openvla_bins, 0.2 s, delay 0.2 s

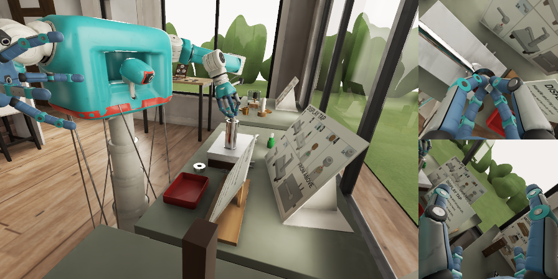R -246 -92 350, 97 2 24, 22 41 -89, 126, tips 0 -73 123, 72 0 123, 0 72 123, -72 0 123. L 94 -104 840, 36 90 25, 89 -24 -39, 10, tips 0 11 124, 11 0 124, 0 -12 124, -11 0 124. Base. Camera 439, 4 -92 -38

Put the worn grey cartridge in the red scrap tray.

128 128 128 128 128 128 255 128 128 128 128 128 128 128 128 128 128 128 128 128 128 128 128 128 128 0 128 118 123 116 128 119 128 142 119 139 128 119 128 128 128
